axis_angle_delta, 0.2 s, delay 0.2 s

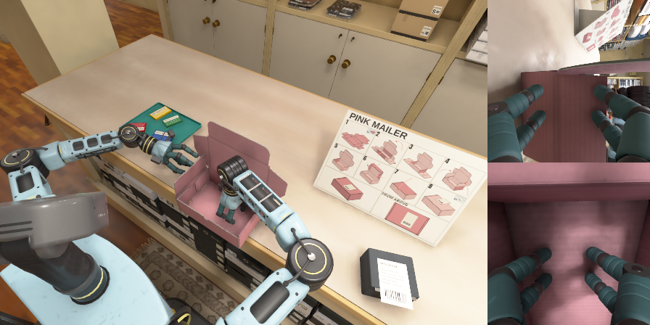R 451 -34 917, 0 0 -100, -100 0 0, 40, tips 18 -28 130, 19 28 131, -19 28 131, -19 -30 131. L 476 162 1009, 29 -90 -33, -1 -35 94, 59, tips 18 38 131, 19 -38 131, -19 -38 131, -19 38 131. Base. Camera 78 -310 1701, 55 36 -75, 56 -83 2

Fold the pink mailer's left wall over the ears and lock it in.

right position: -0.1 0.0 -0.8; rotation: -0.59 -0.22 0.77 0.2; gripper: 4.3; thumb: 0.0 0.0 0.1; index: 0.0 0.3 0.1; middle: 0.0 0.4 0.2; ring: 0.0 0.4 0.0
left position: 0.1 -2.1 0.1; rotation: 0.96 -0.12 0.25 2.1; gripper: 6.0; thumb: 0.0 0.0 0.0; index: 0.0 0.0 0.0; middle: 0.0 0.0 0.0; ring: 0.0 0.1 0.0
base: 0.0 0.0 0.0
